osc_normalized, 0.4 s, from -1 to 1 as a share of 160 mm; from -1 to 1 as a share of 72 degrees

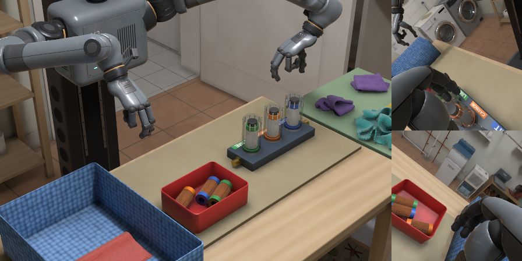R 537 -206 1078, 0 0 -100, 100 0 0, 48, tips 17 14 124, 26 79 125, 6 79 125, -13 40 66. L 566 340 1064, 0 1 -100, 26 96 1, 75, tips 17 -1 124, 28 -92 125, 6 -93 125, -13 -40 66. Base. Camera 1737 -1019 1990, -64 54 -54, 65 76 -1

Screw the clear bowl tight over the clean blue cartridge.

[0.000, 0.000, 0.000, 0.000, 0.000, 0.000, 0.00, 0.000, 0.000, 0.000, 0.000, 0.000, 0.000, 0.000, 0.000, 0.000, 0.000, 0.000, 0.000, -0.249, -0.086, 0.182, 0.003, -0.005, 0.534, -0.57, 0.000, 0.000, 0.000, 0.000, 0.000, 0.000, 0.000, 0.000, 0.000, 0.000, 0.000, 0.000, 0.000, 0.000, 0.000]
